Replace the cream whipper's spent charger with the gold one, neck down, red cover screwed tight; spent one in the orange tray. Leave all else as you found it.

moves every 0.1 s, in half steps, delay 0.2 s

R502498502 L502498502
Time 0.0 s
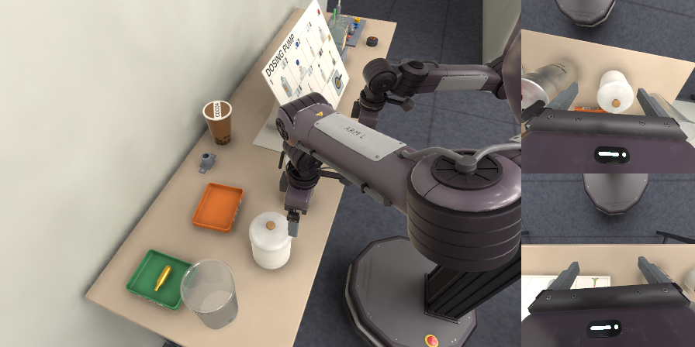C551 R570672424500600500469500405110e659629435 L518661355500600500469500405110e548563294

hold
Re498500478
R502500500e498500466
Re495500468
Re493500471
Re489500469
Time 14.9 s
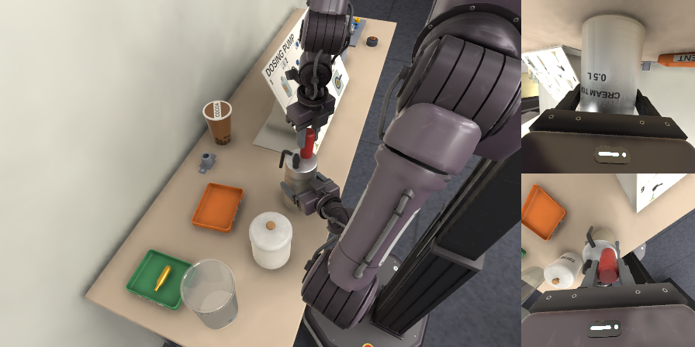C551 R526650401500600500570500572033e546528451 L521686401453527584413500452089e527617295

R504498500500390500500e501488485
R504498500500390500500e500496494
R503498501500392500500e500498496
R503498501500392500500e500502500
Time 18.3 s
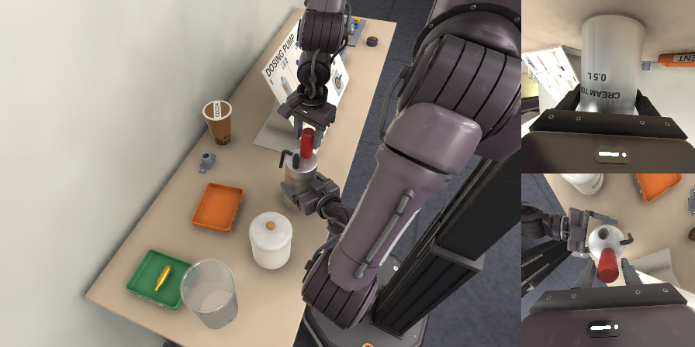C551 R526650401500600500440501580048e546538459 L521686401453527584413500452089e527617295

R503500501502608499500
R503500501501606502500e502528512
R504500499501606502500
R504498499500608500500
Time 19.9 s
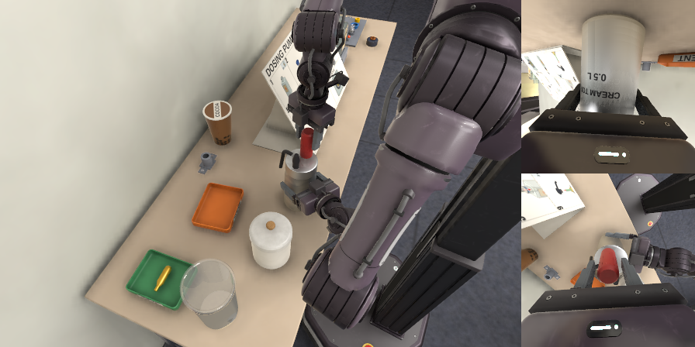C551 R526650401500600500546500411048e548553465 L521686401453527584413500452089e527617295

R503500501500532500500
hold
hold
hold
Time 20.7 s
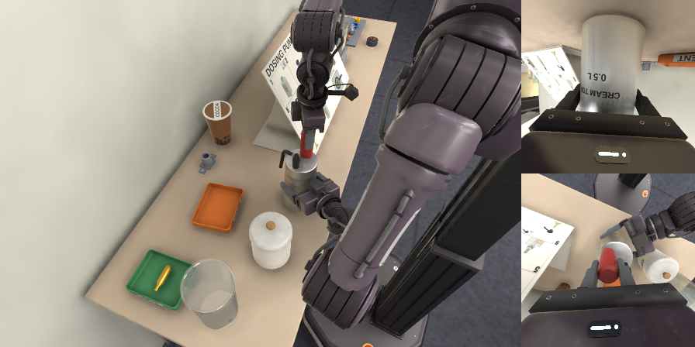C551 R526650401500600500505500400033e548555466 L521686401453527584413500451089e527617295

hold
R503498501500454500500
R503498501500408500500e495472493
R503498501500394500500
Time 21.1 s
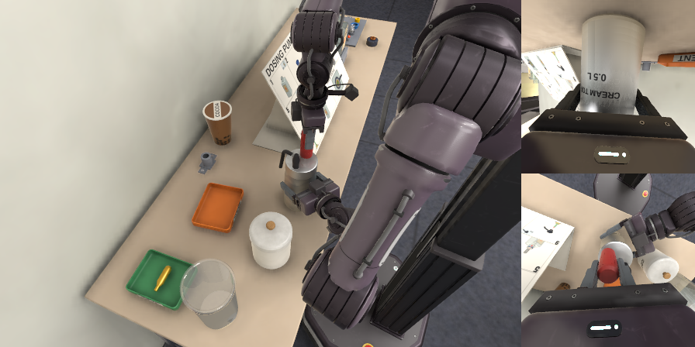C551 R526650401500600500510500401033e548554466 L521686401453527584413500451089e527617295

R503498501500392500500
R504498500500392500500e497468493
R503498501500392500500
R504498500500390500500
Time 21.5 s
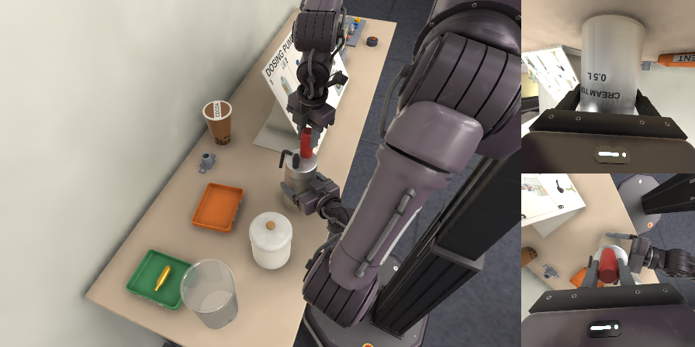C551 R526650401500600500579500439033e547547463 L521686401453527584413500451089e527617296

R504498500500390500500e497464482
R504498500500392500500
R504498500500392500500
R504498500500390500500
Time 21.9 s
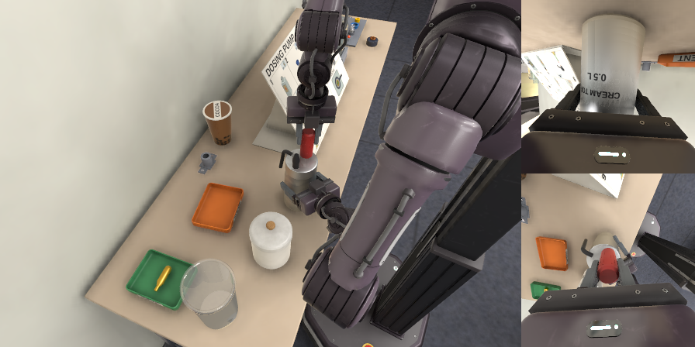C551 R526649401500600500598500518033e547540460 L521686401453527584413500451089e527617295

R504498500500392500500e498466477
R504498500500392500500
R504498500500390500500
R504498500500392500500e500468472
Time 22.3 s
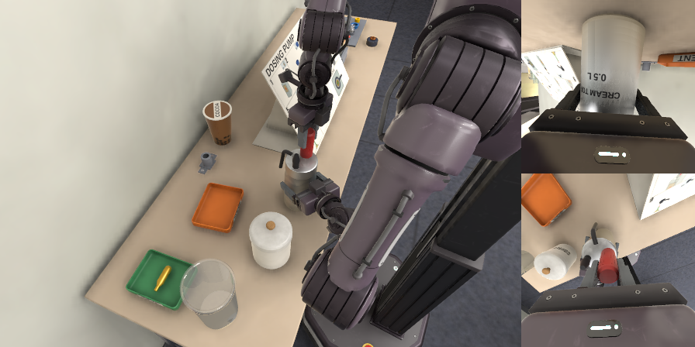C551 R526649401500600500553500585033e546533456 L521686401453527584413500451089e527617295

R504498500500392500500
R504498500500392500500
R504498500500392500500e500470468
R504498500500392500500
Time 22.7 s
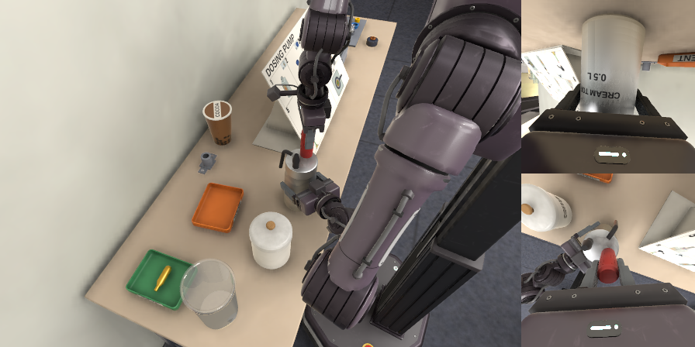C551 R526649401500600500483500599033e546528451 L521686401453527584413500451089e527617295

R504498500500390500500e501488485
R503498501500390500500e501502502
R503500501500392500500e500500500
R503500501500392500500e499500498
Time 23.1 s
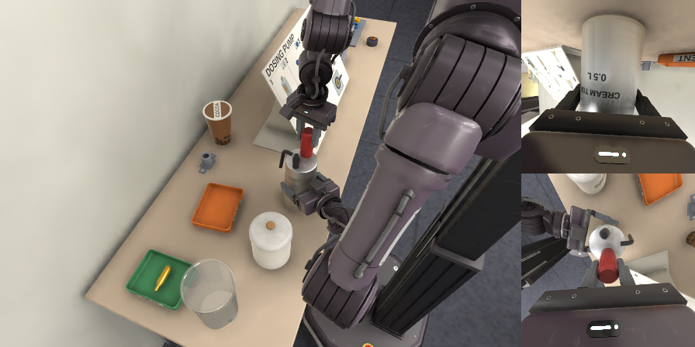C551 R526649401500600500411500545033e547523446 L521686401453527584413500451089e527617295

R503500501500392500500e500500500
R503500501500392500500e499504503
R503500501500390500515
R503500501500390500500
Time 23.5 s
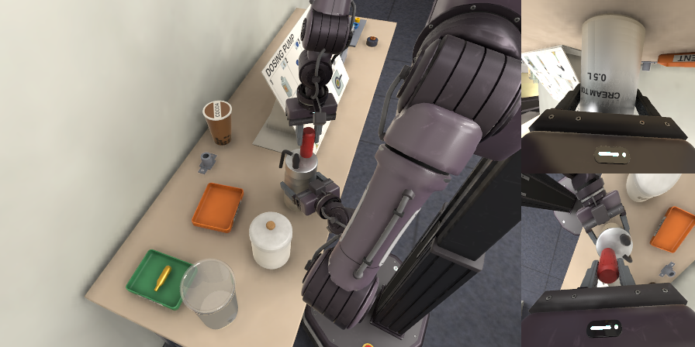C551 R526649401500600500407500464033e547523446 L521686401453527584413500451089e527617295

R503500501500398500500
R503500501500438500500
hold
R503498501500498500500
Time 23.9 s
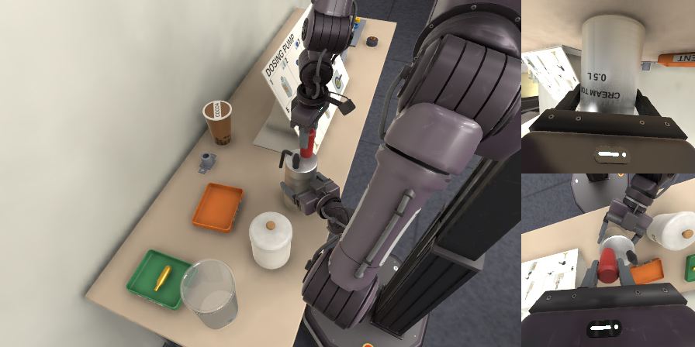C551 R526649401500600500453500412033e547519441 L521686401453527584413500451089e527617295

R503498501
hold
hold
hold
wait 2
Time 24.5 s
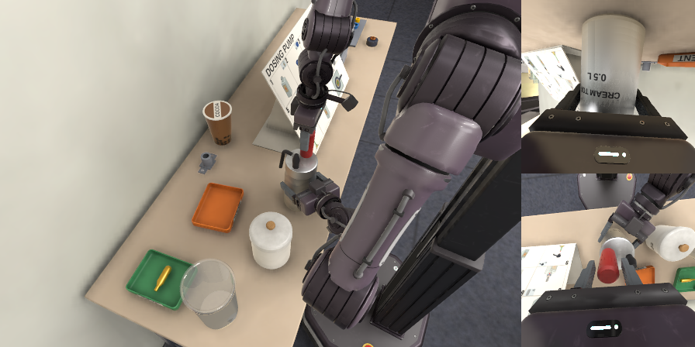C551 R526649401500600500461500408048e547518440 L521686401453527584413500451089e527617295

R502500499
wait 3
R503498501500544500500
R503498501500590500500
R503500501500606500500
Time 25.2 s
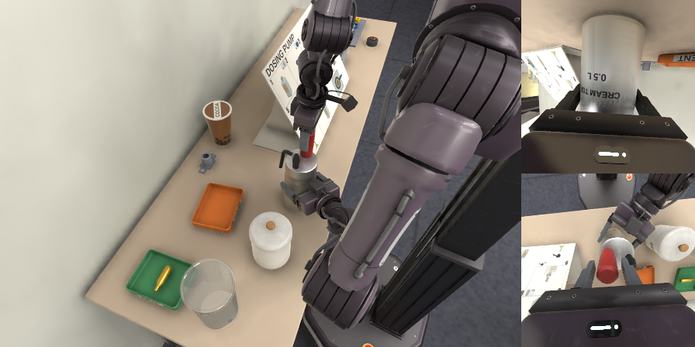C551 R526649401500600500456500410048e547519441 L521686401453527584413500451089e527617295

R503500501500608500500
R503498501501608502500
R504498500501606502500e498530529
R504500500500606500500
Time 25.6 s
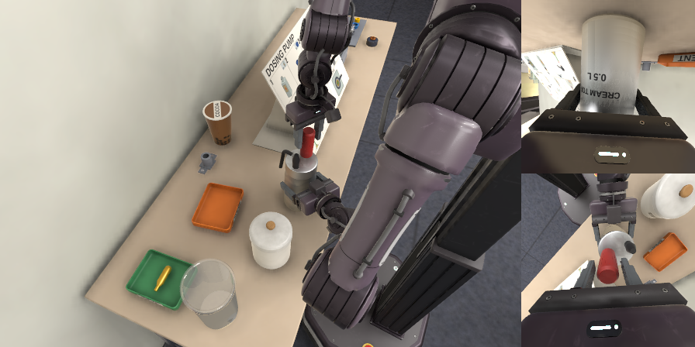C551 R526649401501600500408501460048e546524448 L521686401453527584413500452089e527617295

R502500499500608500500
R502500499500608500500e500528522
R503500501500608500500
R503498501500608500500
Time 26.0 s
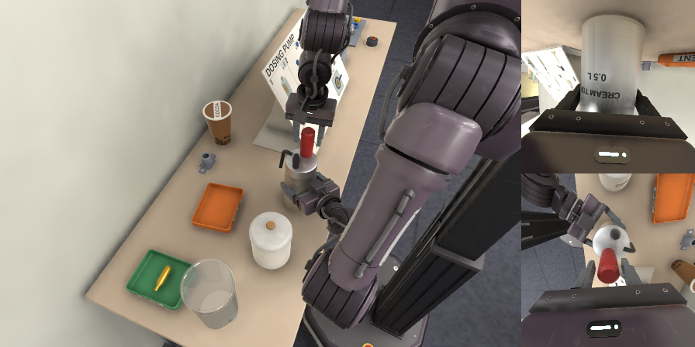C551 R526649401500600500413500549048e546533455 L521686401453527584413500452089e527617295

R502498499500606500500
R503500501500606500500
R504500500500608500500e501528514
R503500501503608501500
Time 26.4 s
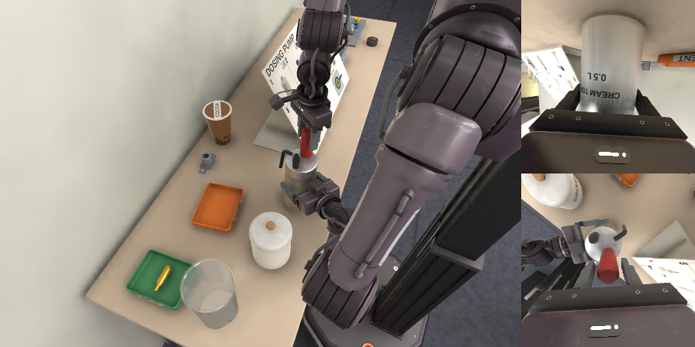C551 R526649401501600500477500597048e547541460 L521686401453527584413500452089e527617295

R502498499502606499500
R502500499500608500500
R503500501500608500500
R504500500500606500500e505524513
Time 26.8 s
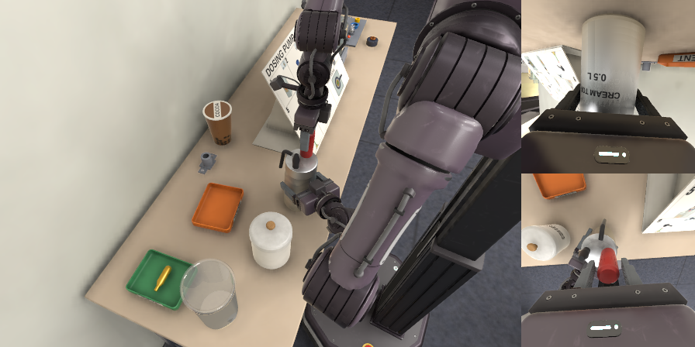C551 R526649401501600500556500583048e547547463 L521686401453527584413500452089e527617296

R504498499500608500500
R502498499501608502500e502508506
R503500501500606500500e500500500
R503498501500606500500e500502500
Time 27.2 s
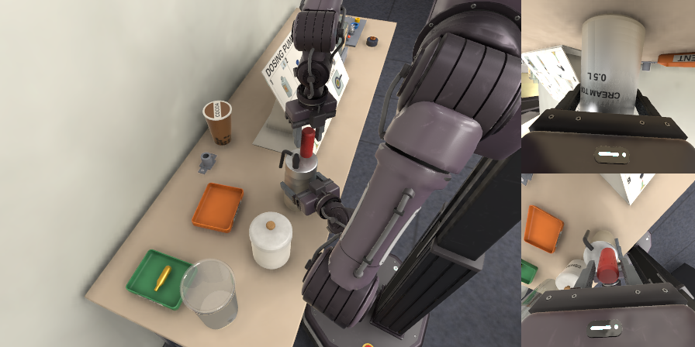C551 R526649401500600500599500515048e548552465 L521686401453527584413500452089e527617295

R503500501500608500500e500496500
R503500501500608500500
R504498499500608500500e499498498
R504498500500608500500e499496498
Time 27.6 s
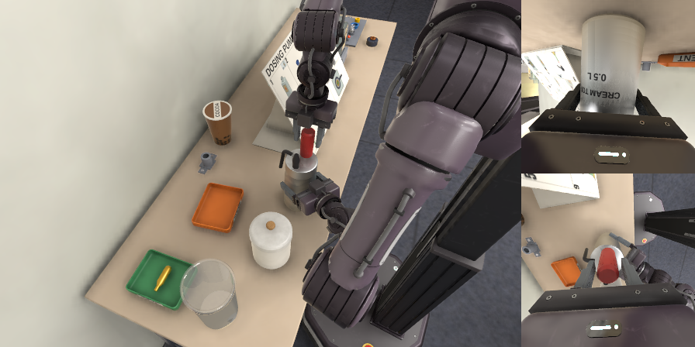C551 R526649401500600500584500446048e548551465 L521686401453527584413500452089e527617295

R503498501500600500479
R503500501500568500500
R503500501500530500500
R503500501500510500500
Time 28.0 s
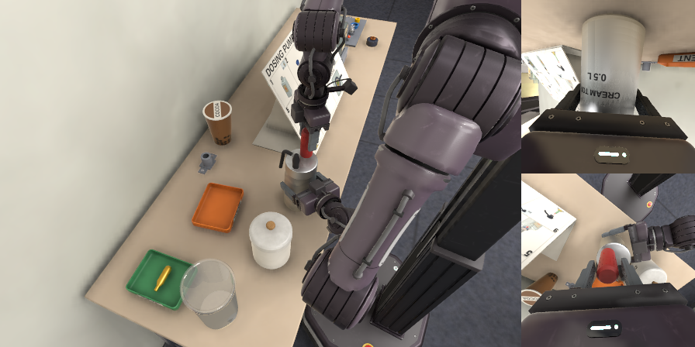C551 R526649401500600500513500401048e548554465 L521686401453527584413500452089e527617295

hold
R502498499
hold
hold
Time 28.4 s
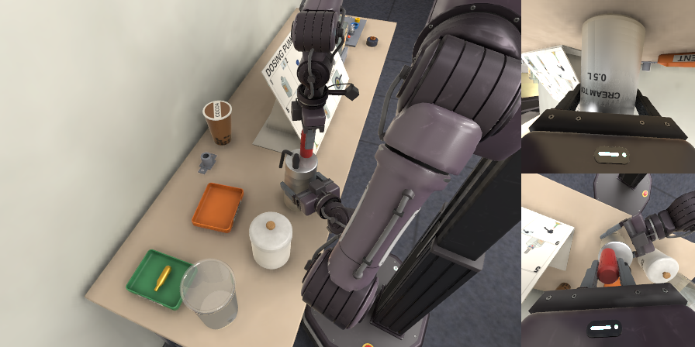C551 R526649401500600500505500400033e548554466 L521686401453527584413500451089e527617295

R502498499500500500490
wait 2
R502498499500454500500e497482497
R502498499500406500500
R502498499500392500500
R502498499498392501500e497468493
R502498499498392501500
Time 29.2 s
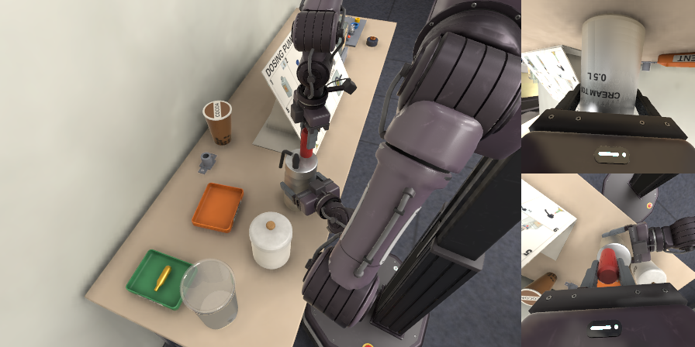C551 R526649401500600500548500412033e547550464 L521686401453527584413500451089e527617296

R504496499500392500500
R504496499500392500500e497468486
R504496499500390500500
R504496499500390500500
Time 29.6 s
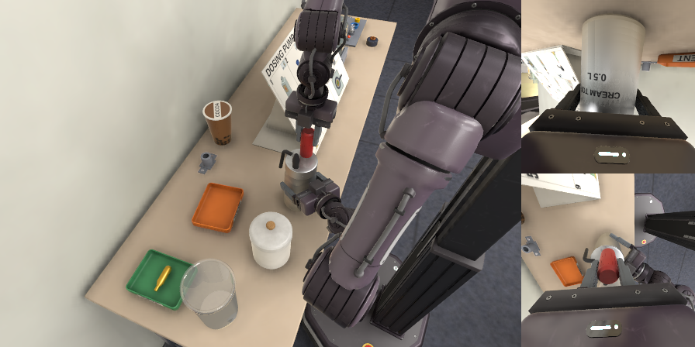C551 R526649401500600500597500476033e547543461 L521686401453527584413500451089e527617295

R504496499500392500500e500466483
R504496500500392500500
R504496499500392500500
R504496499500392500500e500464478
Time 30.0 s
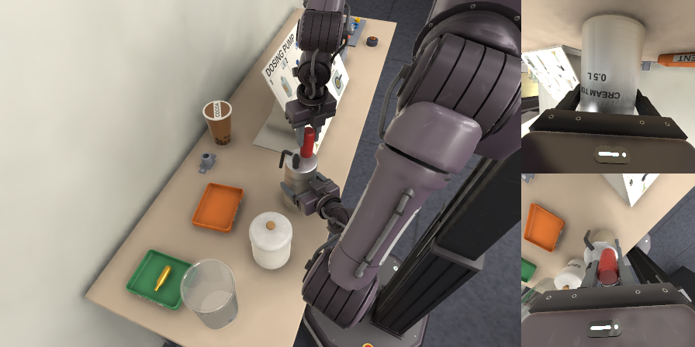C551 R526649401500600500588500547033e546538458 L521686401453527584413500451089e527617295

R504494500500390500500
R504494500499390498500
R504494500499392498500e502464473
R504494500500392500500
